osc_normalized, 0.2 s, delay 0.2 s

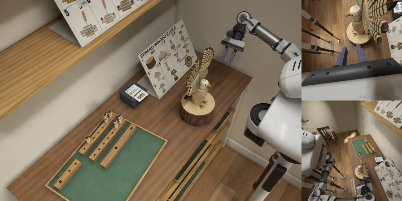R 556 -288 1155, -3 63 -77, 100 5 0, 28. Base. Camera 183 821 2209, 39 -50 -78, -80 -60 -1

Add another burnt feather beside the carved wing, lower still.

[-0.096, 0.052, -0.071, -0.093, -0.006, 0.010, 0.49, 0.000, 0.000, 0.000]
